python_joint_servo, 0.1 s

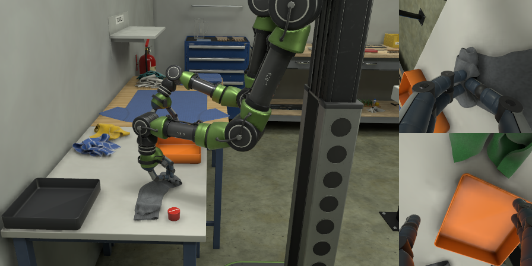R joints 22 0 107 31 -81 130, 490 -328 113, 0 1 -100, -86 -50 0, 126, tips 0 -75 145, 12 74 147, -12 74 146. L joints -24 12 79 -2 -90 -114, 440 -17 37, -46 -41 -79, 59 53 -61, 0, tips 0 8 146, 12 -7 147, -12 -7 148. Torso joints 708. Base. Camera 319 1194 686, 0 -93 -37, -100 -1 1
right.servo_j([0.391, -0.005, 1.866, 0.548, -1.414, 2.265])
right.gripper.move(0.126)
right.move_thumb(0.000, -0.075, 0.145)
right.move_index(0.012, 0.074, 0.147)
right.move_middle(-0.012, 0.074, 0.146)
left.servo_j([-0.414, 0.206, 1.379, -0.037, -1.569, -1.997])
left.gripper.move(0.000)
left.move_thumb(0.000, 0.008, 0.146)
left.move_index(0.012, -0.007, 0.147)
left.move_middle(-0.012, -0.007, 0.148)
torso.move(0.708)
base.move(0.000, 0.000, 0.000)

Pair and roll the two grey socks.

right.servo_j([0.392, -0.005, 1.867, 0.548, -1.415, 2.264])
left.servo_j([-0.494, 0.161, 1.466, -0.199, -1.556, -1.917])
left.gripper.move(0.015)
left.move_thumb(0.000, 0.019, 0.145)
left.move_index(0.012, -0.018, 0.146)
left.move_middle(-0.012, -0.018, 0.146)
